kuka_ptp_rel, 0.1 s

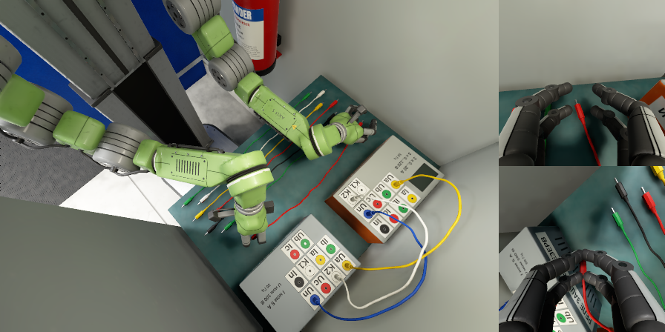R joints -24 -15 63 64 27 -133 -77, 507 -107 112, 23 -29 -93, -75 55 -36, 0, tips 18 -3 145, 18 5 146, -18 9 146, -18 -6 146. L joints -4 -1 27 66 -31 -96 -157, 550 382 58, 24 84 -48, 96 -27 2, 27, tips 18 21 146, 18 -21 147, -18 -21 147, -18 21 147. Torso joints 747. Base. Camera 542 -99 746, -24 19 -95, 76 65 -6

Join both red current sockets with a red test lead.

R: GRIP(0.5)
L: GRIP(26.3)
